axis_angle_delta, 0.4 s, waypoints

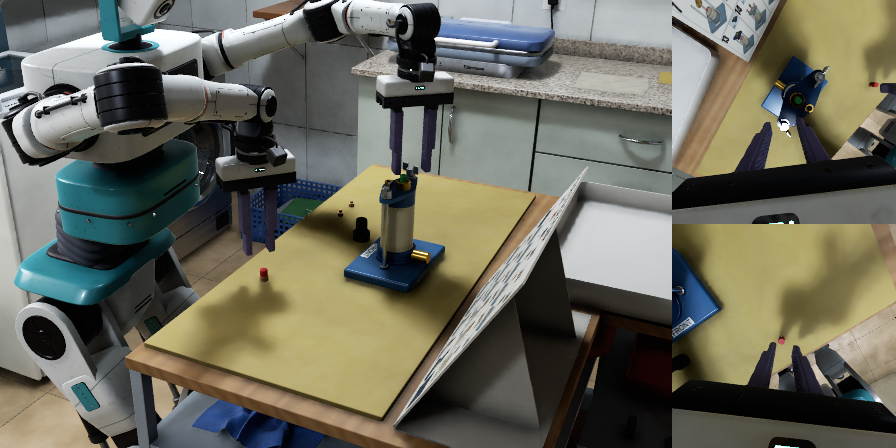R 347 -75 79, 0 0 -100, -74 -67 0, 30. L 568 114 193, 0 0 -100, -82 -58 0, 46. Base. Camera 910 -1219 713, -31 85 -42, 94 35 1

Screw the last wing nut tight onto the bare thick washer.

right position: 0.0 0.0 0.0; gripper: 2.9
left position: 0.0 0.0 0.0; rotation: -0.01 0.13 -0.99 0.2; gripper: 0.6
base: 0.0 0.0 0.0
